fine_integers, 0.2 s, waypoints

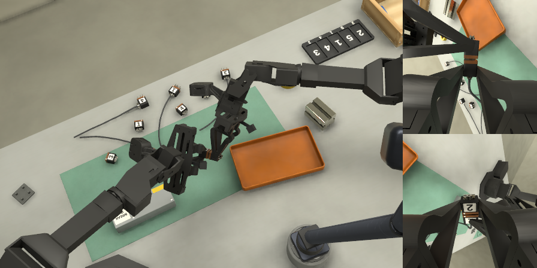R 241 127 180, -40 60 -69, -54 46 71, 24. L 253 162 180, 38 -57 -73, -57 48 -67, 17. Camera -310 275 1227, 50 -11 -86, -35 -93 -9
24098,12668,18043,10546,-25505,-11540,2436,25327,16183,18006,-10876,25816,-10832,1709

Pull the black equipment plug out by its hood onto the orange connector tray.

18684,13308,17157,11405,-24611,-10895,1489,28647,19245,17297,-12031,24965,-10100,792
